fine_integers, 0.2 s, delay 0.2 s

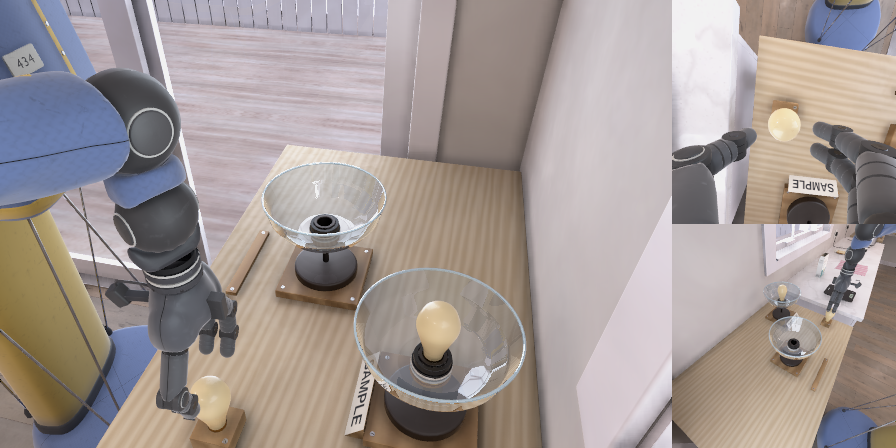R 538 -476 154, -1 0 -100, 9 100 0, 72, tips 0 -47 177, 15 47 178, -15 47 178. Base. Camera 744 -850 713, -6 78 -63, 100 7 -1
53763,-47638,15357,-1471,-31291,-29,7155,0,-4746,17653,1517,4660,17769,-1517,4657,17773,0,0,0

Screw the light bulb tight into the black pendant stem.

53557,-47736,10939,-1478,-31301,-36,6418,0,-4296,17653,1517,4210,17769,-1517,4207,17773,-3,3,3
